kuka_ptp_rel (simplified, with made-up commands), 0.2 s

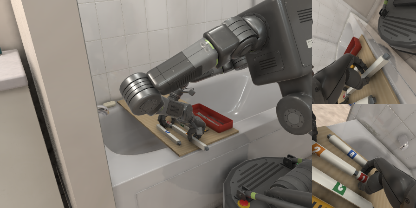R joints 79 -9 -84 42 85 -44 -48, 560 176 28, 0 0 -100, 5 100 0, 29, tips 15 25 125, 24 69 125, 6 69 125, -10 40 66, -21 39 60. L joints 61 67 -94 120 37 -18 -29, 368 182 32, 35 -1 -93, 4 100 0, 15, tips 15 -29 124, 23 -61 126, 6 -59 124, -10 -43 56, -22 -42 51. Torso joints 52. Base. Camera -391 860 660, 77 -50 -41, -57 -82 -8

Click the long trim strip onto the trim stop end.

R: PTP_REL {A1 0.00, A2 0.02, A3 -0.02, A4 0.05, A5 -0.03, A6 0.01, A7 0.05}
R: GRIP(29.3)
L: PTP_REL {A1 0.85, A2 -0.10, A3 -0.55, A4 -0.36, A5 1.09, A6 0.21, A7 -0.72}
L: GRIP(0.3)
